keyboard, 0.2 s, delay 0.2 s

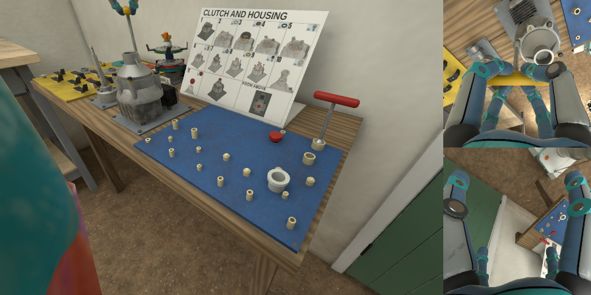R 394 -212 -61, 0 100 0, -68 0 73, 126, tips 0 -73 123, 72 0 123, 0 72 123, -72 0 123. L -234 20 586, -1 100 1, 92 1 -39, 18, tips 0 15 122, 16 0 122, 0 -17 122, -16 0 122. Base. Head 47 37. Camera 1089, 0 61 79, 100 0 0

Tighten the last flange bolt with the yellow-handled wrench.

L> d1 r19 s5 q21 x15 middle 0 0 1
